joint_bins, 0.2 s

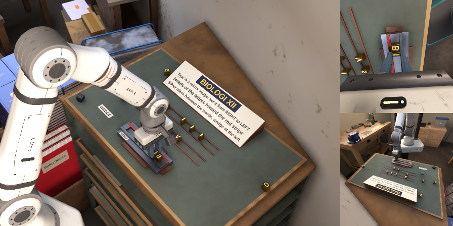R joints 27 21 124 0 35 -93, 433 -194 62, 0 0 -100, -91 41 0, 19. Torso joints 485. Camera -234 -567 1092, 60 29 -75, 44 -90 0

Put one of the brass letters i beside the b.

128 130 129 128 126 128 0 128
